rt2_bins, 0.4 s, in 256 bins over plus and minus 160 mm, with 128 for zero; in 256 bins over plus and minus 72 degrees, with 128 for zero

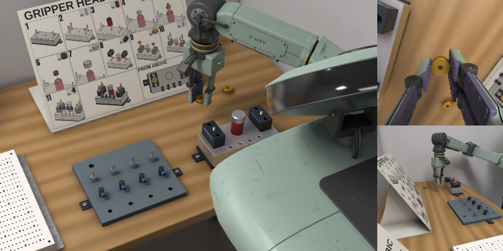R 727 -108 90, 1 0 -100, 92 40 1, 23. Base. Camera -271 483 1070, 64 -36 -68, -47 -88 3

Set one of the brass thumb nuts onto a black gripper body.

0 76 140 149 128 127 175 255 128 128 128
